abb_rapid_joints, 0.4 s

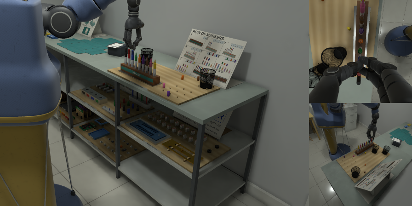R joints -5 126 -5 127 -60 21 7, 507 -557 992, 0 0 -100, -59 81 0, 0, tips 0 -5 175, 15 5 176, -15 5 177. Torso joints 610. Base. Camera -1261 -479 1462, 90 -11 -43, -11 -99 4
MoveAbsJ [-5.4,125.7,-4.5,127.0,-59.5,21.5,7.3], vmax, fine, tool0;
g_MoveTo 0.0;
Set_thumb [0.0,-4.8,174.5];
Set_index [15.2,5.0,176.1];
Set_middle [-15.2,4.9,176.5];
Set_torso [610.2];
Set_base [0.0,0.0,0.0];

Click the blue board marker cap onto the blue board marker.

MoveAbsJ [-6.9,124.8,-4.6,127.1,-58.9,19.9,7.4], vmax, fine, tool0;
Set_thumb [0.0,9.7,166.7];
Set_index [15.2,-6.7,171.1];
Set_middle [-15.2,-7.1,171.3];
